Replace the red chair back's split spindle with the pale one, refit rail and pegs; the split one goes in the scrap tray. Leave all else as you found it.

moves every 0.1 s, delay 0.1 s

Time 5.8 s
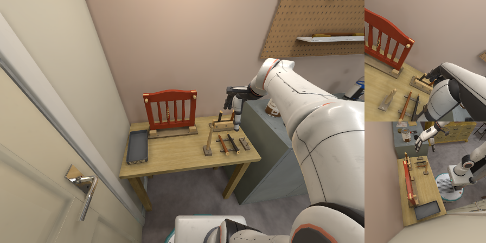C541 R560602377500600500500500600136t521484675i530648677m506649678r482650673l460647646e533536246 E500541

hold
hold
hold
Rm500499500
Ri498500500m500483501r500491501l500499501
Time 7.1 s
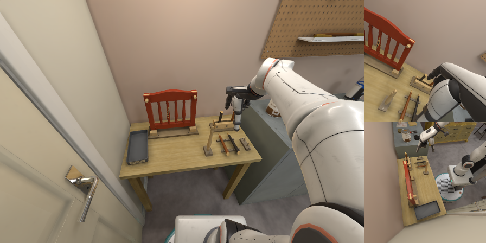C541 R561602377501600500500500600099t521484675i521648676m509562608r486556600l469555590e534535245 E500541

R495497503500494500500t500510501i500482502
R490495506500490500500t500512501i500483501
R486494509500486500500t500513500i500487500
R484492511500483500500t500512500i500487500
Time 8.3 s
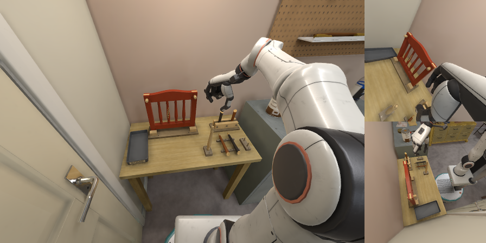C541 R542594390502600500438501578032t522527666i523600658m509562606r486557594l470555585e540535265 E500541

R482491512501482501500t501504491
R482491512502483501500t501504495
R481491511503483501500t500500502i500499499
R481491511504483501500t500502503i501496499m500500497r500500498l501500498
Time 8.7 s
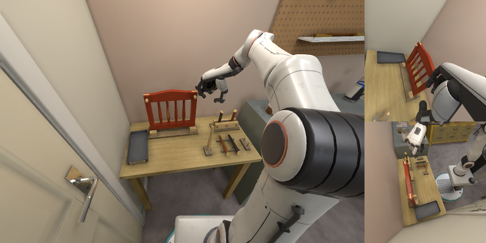C541 R533590395501600503419500558026t523532655i523599657m509562606r486557594l470555585e542536276 E500541

R482492511505483502500t501500500i500501500m500501500r500500501l501500500
R483493512505483502500t501502497i500499499m500500499r500500499l500500499
R485494513505483501500i499502501m500500502r500500501l500500501
R486497515505482501500t500501498
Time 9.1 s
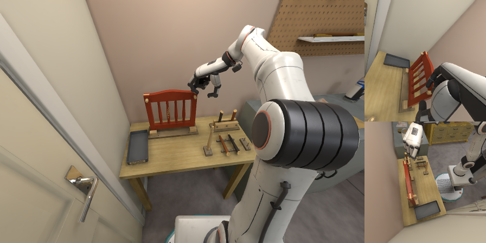C541 R525587401499599510406495534025t523533656i524598656m509562604r486557593l470555584e543539286 E500541

R488500516504483501500m500500501
R491502517504483501500
R494504517504484501500
R496504515504486502500
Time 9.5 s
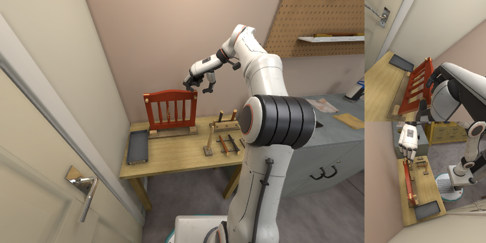C541 R520587409495599516401493508025t523534654i523599657m509562606r486557594l470555585e544544299 E500541

R498504511503490501500
R500503506502494500500
hold
hold
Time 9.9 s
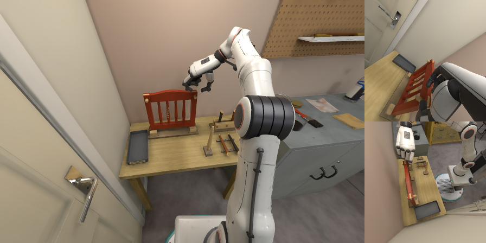C541 R519589414492598518400493494025t523534654i523599657m509562606r486557594l470555585e545550308 E500541

hold
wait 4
R500498499
hold
R500498499
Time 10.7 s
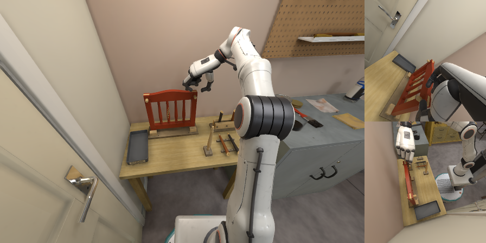C541 R519589414492598518400492494025t523534654i523599657m509562606r486557594l470555585e545550308 E500541

hold
hold
R500507502t500503500i500497499
R499516505500500501500t501506500i501494499
R498521507i501495500
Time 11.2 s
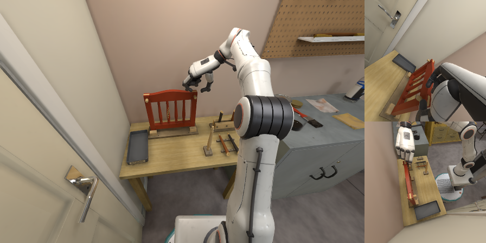C541 R519591415491598518400492494022t523536654i524598656m509562606r486557594l470555585e545550309 E500541

R499520506i501495500
R499518506i500495500
R499514505t500501500i500495500
R500508502t500502500i500495500
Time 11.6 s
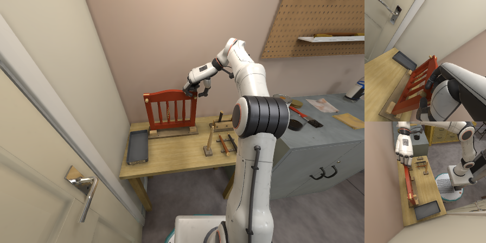C541 R518600418491598518401492494014t524540654i525591656m509562605r486557594l470555585e545552311 E500541

Rt500503500i500495500
Rt500504500i500495500
Rt500504500i501495500
Rt500504500i500499500
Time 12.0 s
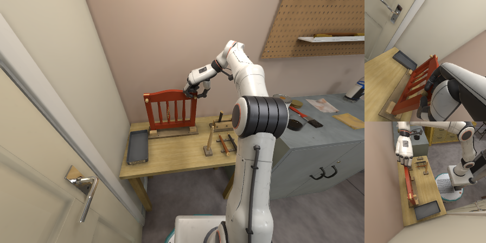C541 R518601418490598518401491494008t524544655i525586657m509562605r486557594l470555585e545552311 E500541

Rt500503500
Rt500503500
Rt500504500
Rt500504500
Rt500499500i500499500
Rt501505497i501493497m500500498r500500498l501500498
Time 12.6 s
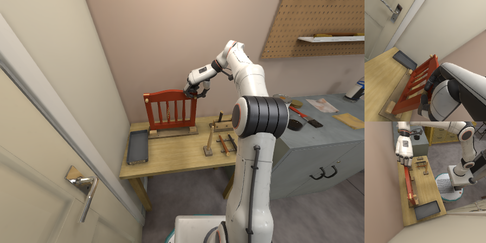C541 R518601418491598518401492494003t525549655i525586657m509562605r486557594l470555585e545552311 E500541

Rt501511494i502488494m500500495r500500496l501500496
Rt502515493i503485492r500500496
Rt501513494i502488494m500500495r500500496l501501496
Rt501514494i502487494m500500496r500500496l501501496
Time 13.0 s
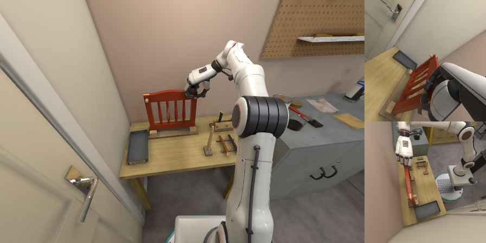C541 R518601418491598518401492494000t525551654i527582655m509562601r486557590l470555581e545552311 E500541

Rt500513494i501488494m500500496r500501496
Rt501514493i502486493m500500496r500501496l500501497
R501499499m500500496r500501496l500501497
R501499498t502515493i503485493m500500496r499501496l500501497
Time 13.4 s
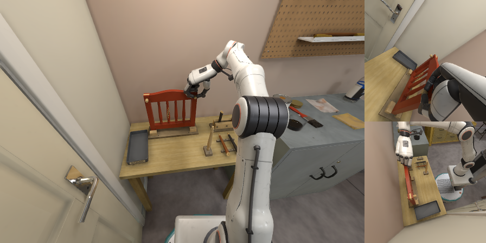C541 R518601418491598518401492494000t525551654i526582656m509562595r486558584l470557576e545552311 E500541

R501499497m500500496r499501497l500501497
R501499495t502513494i502487493m500501496r499502498
R501499493t502515493i502485492r500502498l500501498
R501499492m500501498l500501499
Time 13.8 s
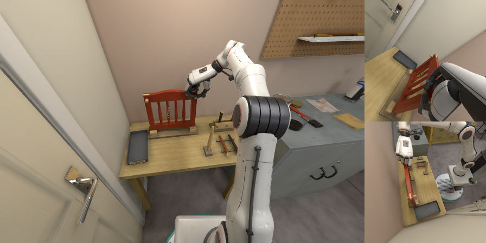C542 R518601417491598518400492494000t524551654i526582656m509563590r486559581l469558573e545551310 E500541

R501499492r500502499
R501499491
R501499490
R501499489
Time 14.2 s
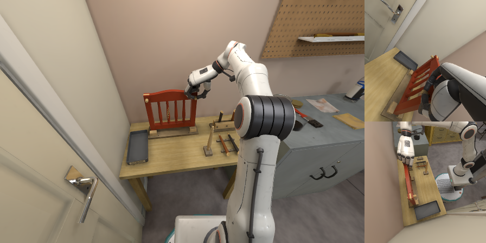C542 R518601415491598518400492495000t524552654i527582657m509564589r486561579l469559572e544549308 E500541

R501499488
R501498489
R501498489
R501498489
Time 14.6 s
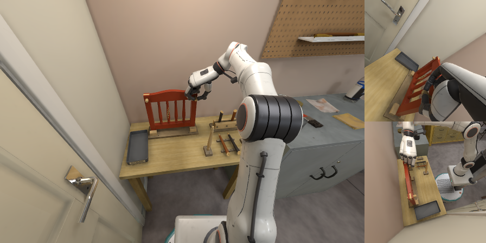C542 R519601411491598518400492494000t523552654i527582657m509564589r486561579l469559572e544547304 E500541

hold
hold
R500498498
R500498499
hold
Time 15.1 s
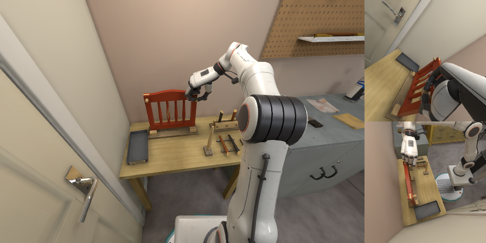C541 R519601410491598518400492494000t523552654i527582657m509564589r486561579l469559572e544546302 E500541

Rt504513494i501487493
Rt504509496i501491495r499501499
Rt504506497i501494496
Rt504508496i501492495
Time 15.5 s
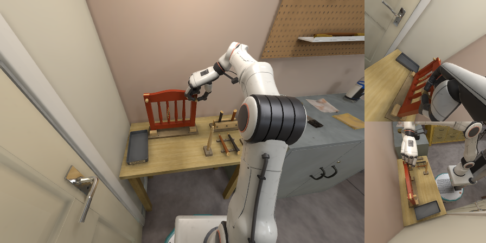C541 R519601410491598518401492494000t524551654i526582657m509564589r485562579l469559572e544546303 E500541

Rt503509496i501490495
R501499499t502508497i501492496
Rt501503499i501497499
R501496499t500499500i501500500
R500487499t500498500i500501500
R497478499t501498500i500502500
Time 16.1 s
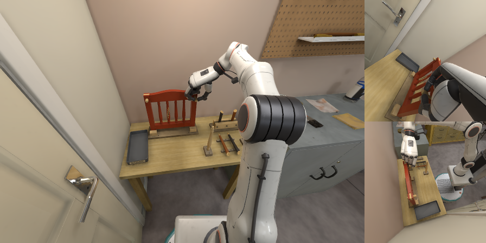C541 R519601410491598518401492494001t524551655i526583657m509564589r485562579l469559572e544546303 E500541

R484476498500500499500t500496500i499504500m500499503r500499502l500499502
R470479496t500491500i499509500m500499508
R458487494500500498500m500497510r500497508l501497507
R452494494i499505500m500499510r500498505l501499504
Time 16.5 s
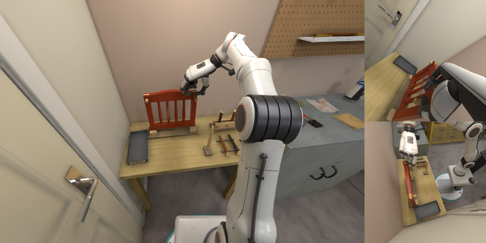C541 R512592409492598518400493494008t524545654i525588657m509563592r485561581l468559573e542546303 E500541

R450499494501500499500m500500508r500498509l501498507
R450499494501500499500m500501505r500499507l501499506
R451499493501500499500r501498505l501499505
R450499494m500500502r500500503
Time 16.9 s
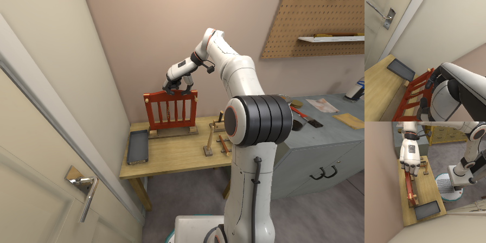C541 R491591407495598518400496494015t524540654i524593657m509562604r486558591l469556582e535545301 E500541

R450499494501500500500m500500501r500500501l501500501
R450499494501500499500
R450499494
R452500495500499500500
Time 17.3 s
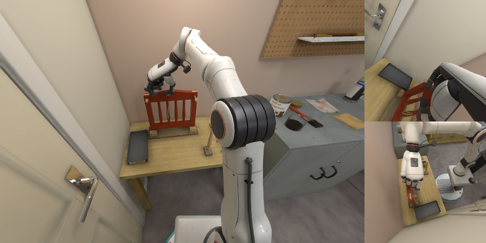C541 R469591405498598518400498495015t524540654i524593657m509561605r486557594l470555584e528546301 E500541

R462506500501499500500
R472514505501500500500
R485516508
R496514508
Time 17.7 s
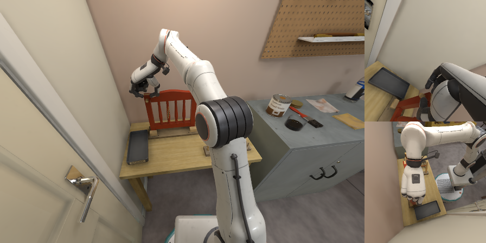C541 R451594405499598518400500494015t524540654i524593657m509562605r486557594l470555584e521550306 E500541

R501508505501500501500
hold
hold
hold
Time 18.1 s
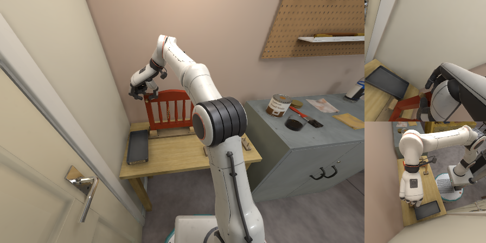C541 R450598408499598518400500494015t524540654i524593657m509562605r486557594l470555584e520551307 E500541

R502499499500500500500
hold
R501499499
hold
R501500500t500503500i500497500
R502506502t501505500i501495500
R503511504i501495500
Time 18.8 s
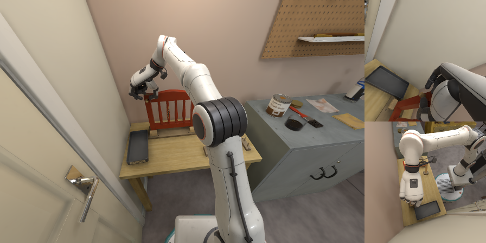C541 R450598408499598519400500494014t524541654i524592657m509562605r486557594l470555584e520551307 E500541

R503508503i500495500
Rt500502500i500495500
R502500500501500499500i500495500
Rt500503500i501494499
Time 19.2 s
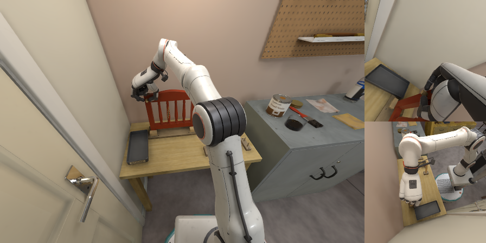C541 R450601409499598518400500494007t525546654i525587657m509562605r486557594l470555584e520552308 E500541

Rt500503500i500500499
Rt500504500
Rt500499500i500499500
Rt500504497i501492497m500500499r500500498l500500498
Rt501510494i502487494m500500495r500500496l501500496
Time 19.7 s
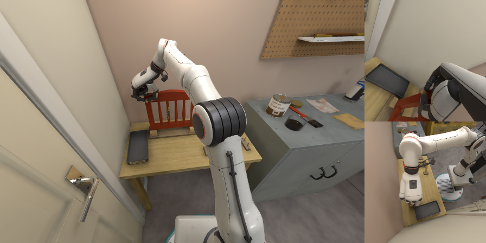C541 R450601409499598519400501494003t525549655i526585657m509562605r486557594l470555584e520551308 E500541

Rt502515493i503485492r500500496l501501496
Rt501514494m500500495r500500496l501501496
Ri502486493m500500496r500500496l501501496
Rm500500496r500501496
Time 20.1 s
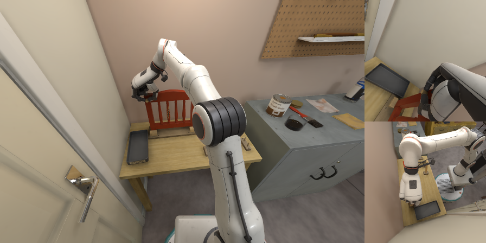C541 R450601409499598519400501494000t525550653i527581655m509562599r486557589l470556580e520552308 E500541

Rm500500496r500501496l500501497
Rm500500496r500501496l500501497
R502500499t502514494m500500496r500501496l500501497
Rm500501496l500501497
